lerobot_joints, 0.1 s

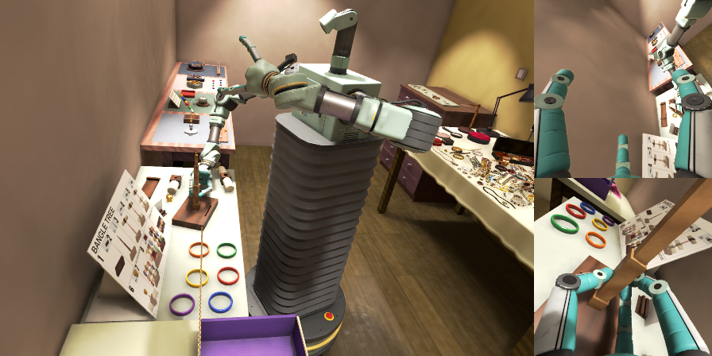R joints 54 49 -116 83 -107 -44 -84, 488 -172 104, 56 79 -24, 82 -56 9, 12, tips 0 -25 146, 5 7 146, -4 7 141. L joints 120 61 -106 105 -9 55 154, 442 121 669, 1 -100 -7, -92 2 -40, 142, tips 0 82 147, 71 -41 147, -71 -41 147. Torso joints 480. Base. Camera 852 984 890, -45 -74 -49, -88 46 11
{"right_j1.pos": 53.8, "right_j2.pos": 48.8, "right_j3.pos": -115.6, "right_j4.pos": 83.3, "right_j5.pos": -107.2, "right_j6.pos": -44.2, "right_j7.pos": -84.0, "right_grip.pos": 8, "right_thumb_x.pos": 0.0, "right_thumb_y.pos": -24.8, "right_thumb_z.pos": 145.5, "right_index_x.pos": 5.0, "right_index_y.pos": 6.9, "right_index_z.pos": 145.7, "right_middle_x.pos": -4.1, "right_middle_y.pos": 6.8, "right_middle_z.pos": 141.0, "left_j1.pos": 119.9, "left_j2.pos": 61.1, "left_j3.pos": -106.4, "left_j4.pos": 105.4, "left_j5.pos": -9.4, "left_j6.pos": 55.0, "left_j7.pos": 153.7, "left_grip.pos": 100, "left_thumb_x.pos": 0.0, "left_thumb_y.pos": 82.0, "left_thumb_z.pos": 146.6, "left_index_x.pos": 71.1, "left_index_y.pos": -41.1, "left_index_z.pos": 146.5, "left_middle_x.pos": -71.1, "left_middle_y.pos": -41.0, "left_middle_z.pos": 146.5, "t1.pos": 479.7, "forward.pos": 0.0, "left.pos": 0.0, "turn_left.pos": 0.0}

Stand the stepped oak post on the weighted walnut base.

{"right_j1.pos": 54.0, "right_j2.pos": 49.0, "right_j3.pos": -115.5, "right_j4.pos": 83.7, "right_j5.pos": -107.3, "right_j6.pos": -43.2, "right_j7.pos": -84.5, "right_grip.pos": 18, "right_thumb_x.pos": 0.0, "right_thumb_y.pos": 8.9, "right_thumb_z.pos": 126.6, "right_index_x.pos": -28.9, "right_index_y.pos": -16.7, "right_index_z.pos": 109.0, "right_middle_x.pos": 18.6, "right_middle_y.pos": -10.6, "right_middle_z.pos": 117.8, "left_j1.pos": 119.8, "left_j2.pos": 60.7, "left_j3.pos": -106.4, "left_j4.pos": 104.8, "left_j5.pos": -9.4, "left_j6.pos": 55.3, "left_j7.pos": 153.7, "left_grip.pos": 100, "left_thumb_x.pos": 0.0, "left_thumb_y.pos": 82.0, "left_thumb_z.pos": 146.6, "left_index_x.pos": 71.1, "left_index_y.pos": -41.1, "left_index_z.pos": 146.5, "left_middle_x.pos": -71.1, "left_middle_y.pos": -41.0, "left_middle_z.pos": 146.5, "t1.pos": 479.0, "forward.pos": 0.1, "left.pos": 0.0, "turn_left.pos": 0.0}
